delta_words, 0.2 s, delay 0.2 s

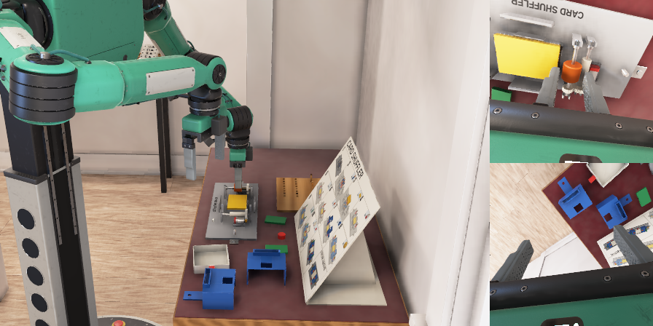R -83 550 1223, 0 100 0, 46 0 89, 110. L -17 836 1722, 1 100 0, 3 0 100, 32. Base. Camera 902, 0 41 91, 100 0 0

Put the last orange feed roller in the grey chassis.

R tipaway 0 L right 84 up 37 near 6 tipnear 3 tipright 1 open 6 B500500500
